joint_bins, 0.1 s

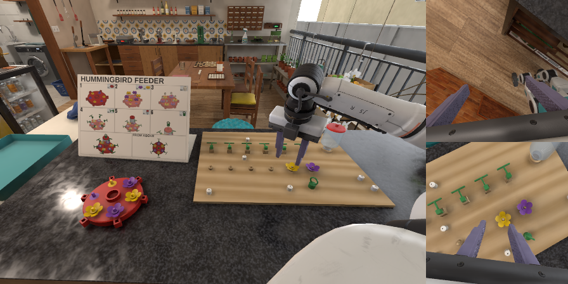R joints 126 98 -113 119 -104 105 -84, 328 -530 74, 6 -26 -96, -98 -21 -1, 51. L joints 0 128 18 97 131 -100 17, 352 408 278, 0 0 -100, 0 -100 0, 128. Torso joints 370. Base. Head -40 34. Camera 137 -57 438, 63 -53 -56, -65 -76 0

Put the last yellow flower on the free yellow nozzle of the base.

136 132 121 127 124 129 123 101 128 128 128 128 128 128 128 255 128 128 128 128 128 128
